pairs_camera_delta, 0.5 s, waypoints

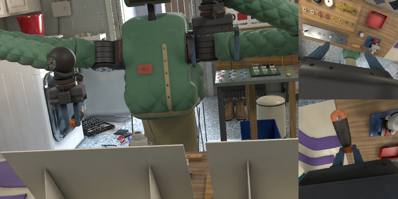R -251 76 1318, 12 96 27, 99 -8 -14, 26. L 187 -118 1144, 12 96 27, -98 8 17, 110. Camera 584, -12 -96 -27

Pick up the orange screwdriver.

R: position x=-1 y=-8 z=-2 rotation rx=-0.2 ry=-0.5 rz=-0.1 grip=-15 | L: position x=-1 y=-8 z=-2
